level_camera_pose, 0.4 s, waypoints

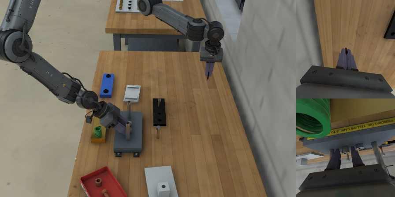R -66 912 964, 71 70 1, -1 0 100, 34. L 295 821 1247, 0 100 0, -99 0 10, 5. Base. Camera 963, 1 62 79, 100 -2 0
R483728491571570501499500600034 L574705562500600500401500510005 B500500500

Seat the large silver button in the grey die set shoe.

R484714491556583501499499600034 L574705562500600500401500510000
